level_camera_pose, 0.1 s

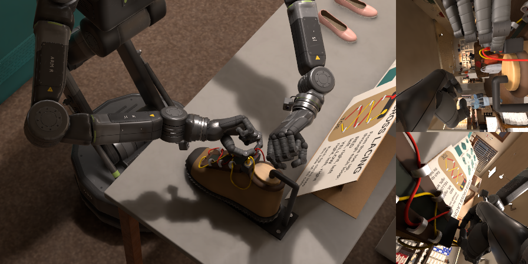R 191 1370 841, 71 11 -70, 70 -6 71, 0, tips 15 39 105, 19 52 108, 7 45 63, -10 43 56, -22 42 51. L 254 1307 758, 17 43 -89, 89 31 32, 5, tips 17 -32 106, 18 -62 108, 6 -43 74, -10 -40 67, -21 -39 60. Base. Camera 1591, 3 84 55, 100 -3 0
R548842460571511430570494571000t500500500i500500500m500500500r500500500l500500500 L563827440517543411589531532005t500500500i500500500m500500500r500500500l500500500 B500500500

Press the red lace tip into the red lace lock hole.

Rt506518488i504483486l501499501 L564827439517543411589531532006
